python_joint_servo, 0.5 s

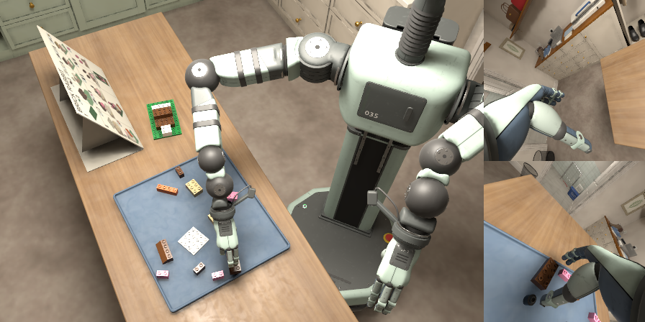R joints 73 66 84 103 34 10 -95, 495 -265 70, -1 -1 -100, 84 55 -1, 71, tips 13 -3 105, 20 81 105, 5 81 105, -8 34 55. L joints 152 4 31 94 32 -22 -2, 572 92 390, 0 0 -100, -100 0 0, 81, tips 13 10 103, 18 -89 104, 3 -89 105, -11 -90 102. Torso joints 794. Base. Camera 996 -12 1280, -53 -23 -82, -41 91 0
right.servo_j([1.282, 1.149, 1.473, 1.795, 0.591, 0.182, -1.655])
right.gripper.move(0.071)
right.move_thumb(0.013, -0.003, 0.105)
right.move_index(0.020, 0.081, 0.105)
right.move_middle(0.005, 0.081, 0.105)
right.move_ring(-0.008, 0.034, 0.055)
left.servo_j([2.653, 0.073, 0.547, 1.639, 0.565, -0.377, -0.039])
left.gripper.move(0.081)
left.move_thumb(0.013, 0.010, 0.103)
left.move_index(0.018, -0.089, 0.104)
left.move_middle(0.003, -0.089, 0.105)
left.move_ring(-0.011, -0.090, 0.102)
torso.move(0.794)
base.move(0.000, 0.000, 0.000)

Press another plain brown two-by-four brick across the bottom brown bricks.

right.servo_j([1.240, 1.074, 1.495, 1.713, 0.579, 0.161, -1.700])
right.move_thumb(0.012, -0.003, 0.105)
right.move_middle(0.005, 0.080, 0.105)
right.move_ring(-0.009, 0.034, 0.056)
left.servo_j([2.655, 0.073, 0.547, 1.637, 0.566, -0.381, -0.040])
torso.move(0.793)
